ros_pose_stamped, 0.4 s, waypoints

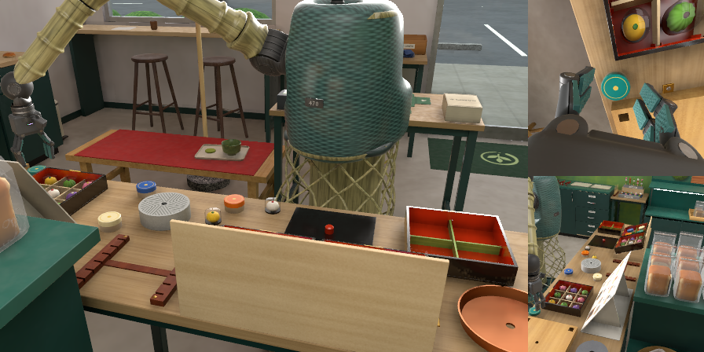R 661 -761 915, -2 1 -100, 97 -26 -2, 76. Base. Camera 1460 552 1460, -78 -46 -42, -50 87 -1
pose: {position: {x: 0.6613, y: -0.7610, z: 0.9150}, orientation: {x: -0.794, y: -0.608, z: 0.004, w: 0.008}}
gripper: {position: 0.0756}
base: {forward: 0.0000, left: 0.0000, turn_left: 0.000}

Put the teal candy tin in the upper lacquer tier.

pose: {position: {x: 0.6647, y: -0.7631, z: 0.9135}, orientation: {x: -0.790, y: -0.613, z: 0.006, w: 0.000}}
